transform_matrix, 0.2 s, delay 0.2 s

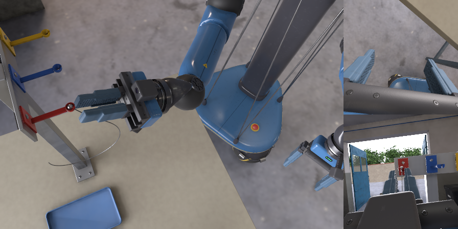R 798 -110 505, 80 -35 49, -44 -90 8, 16. L 477 309 123, 41 -4 -91, 0 -100 4, 94. Camera 874 105 943, -33 -22 -92, -64 77 4
right matrix: -0.407 -0.438 0.801 0.798 0.276 -0.895 -0.349 -0.110 0.871 0.079 0.485 0.505; gripper: 0.016
left matrix: 0.913 0.000 0.407 0.477 0.018 -0.999 -0.041 0.309 0.407 0.044 -0.912 0.123; gripper: 0.094

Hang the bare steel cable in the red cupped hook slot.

right matrix: -0.407 -0.438 0.802 0.779 0.276 -0.895 -0.350 -0.102 0.871 0.079 0.485 0.502; gripper: 0.046
